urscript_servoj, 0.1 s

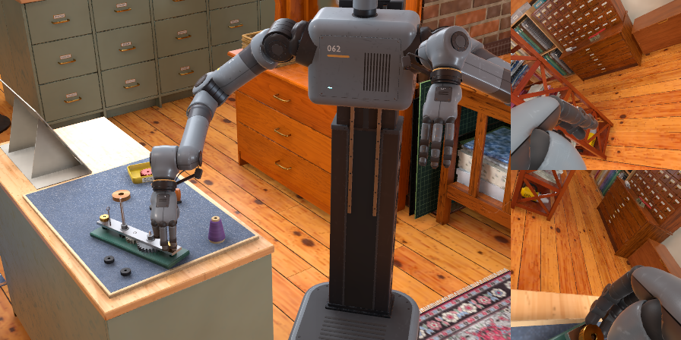R joints -12 53 -5 105 52 -46 -3, 499 -429 69, -1 0 -100, 97 23 -1, 19, tips 16 30 123, 25 66 124, 6 64 124, -13 42 58. L joints 42 65 -19 129 58 -98 54, 559 216 435, 0 1 -100, -100 1 0, 96, tips 17 13 122, 29 -106 123, 6 -107 125, -18 -107 121. Torso joints 721. Base. Camera 1977 252 1094, -85 -26 -45, -27 96 -3
servoj([-0.2157, 0.9295, -0.0918, 1.8297, 0.9093, -0.8074, -0.0452]) # right
rq_move(205) # right
set_thumb([0.016, 0.030, 0.123]) # right
set_index([0.025, 0.066, 0.124]) # right
set_middle([0.006, 0.064, 0.124]) # right
set_ring([-0.013, 0.042, 0.058]) # right
servoj([0.7393, 1.1274, -0.3253, 2.2549, 1.0210, -1.7058, 0.9354]) # left
rq_move(0) # left
set_thumb([0.017, 0.013, 0.122]) # left
set_index([0.029, -0.106, 0.123]) # left
set_middle([0.006, -0.107, 0.125]) # left
set_ring([-0.018, -0.107, 0.121]) # left
set_torso([0.721])
set_base([0.000, 0.000, 0.0000])

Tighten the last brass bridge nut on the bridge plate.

servoj([-0.2286, 0.6908, -0.0670, 1.8743, 0.3707, -0.9505, 0.4836]) # right
rq_move(244) # right
set_thumb([0.017, 0.041, 0.120]) # right
set_index([0.025, 0.060, 0.123]) # right
set_middle([0.006, 0.059, 0.123]) # right
set_ring([-0.013, 0.042, 0.056]) # right
servoj([0.7406, 1.1270, -0.3260, 2.2528, 1.0206, -1.7054, 0.9343]) # left
set_base([0.000, 0.000, 0.0001])
